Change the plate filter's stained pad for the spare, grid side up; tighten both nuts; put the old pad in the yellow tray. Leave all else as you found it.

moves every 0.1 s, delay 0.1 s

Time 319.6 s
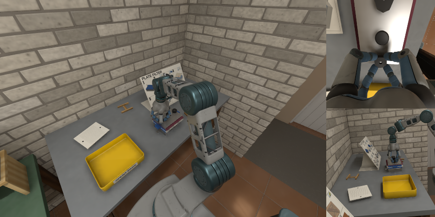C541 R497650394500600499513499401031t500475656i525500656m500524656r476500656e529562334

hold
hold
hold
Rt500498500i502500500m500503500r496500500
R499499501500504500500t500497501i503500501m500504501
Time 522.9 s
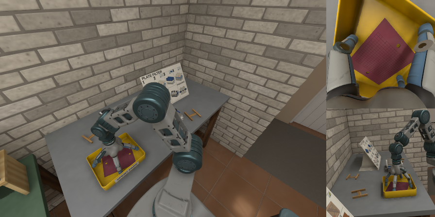C541 R437668338500600500459500591156t500412658i618500643m500587658r383500644e494560325

R500461500500508500500t500494500i506500494m500506500r488500489
R500463500500504501500i502500498r497500497
R500468500500501503500i499500501r502500502
R500461500501500505500m500502500r504500504
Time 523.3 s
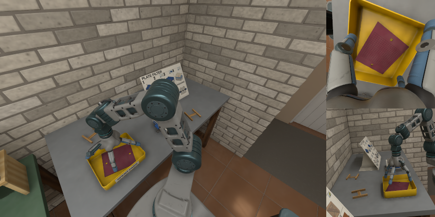C541 R437653338499600500470499595160t500407658i626500636m500592658r371500633e501556324

R501451500502500506500
R501446500502500507500i499500501r502500502
R501447500502500507500
R500457500501500505500
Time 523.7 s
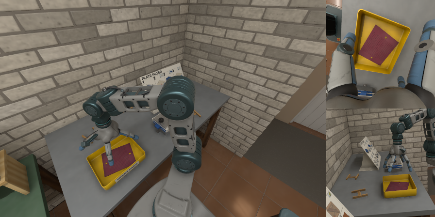C541 R437634338489599502471494595160t500406658i625500637m500594657r375500637e513552321

R500469500501500503500
R499484501500500502500
R500495500
hold
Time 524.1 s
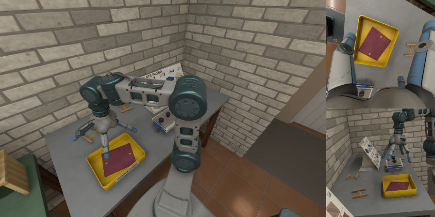C541 R437619338483598504471491595160t500406658i624500638m500594657r376500638e519551320

hold
hold
hold
hold
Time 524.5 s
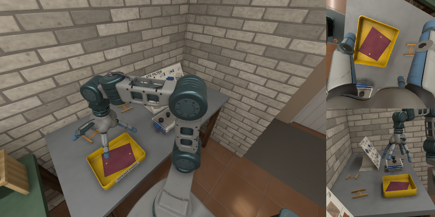C541 R437619338483598503471492595160t500406658i624500638m500594657r376500638e519551320

hold
hold
hold
hold
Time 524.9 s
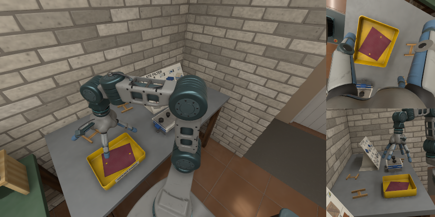C541 R437620338483598503471492595160t500406658i624500638m500594657r376500638e519551320

done
